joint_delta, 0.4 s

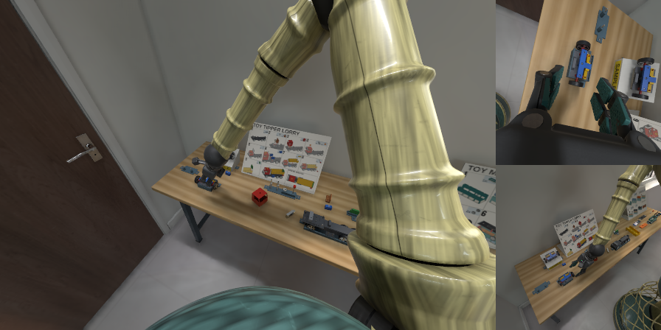R joints 138 7 27 120 62 22 74, 719 -9 136, 50 16 -85, 69 -67 28, 60. Torso joints 616. Base. Head -16 40. Camera 133 -25 675, 74 -21 -64, -27 -96 0

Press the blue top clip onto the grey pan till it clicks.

R495513509505476518513500 B500500500
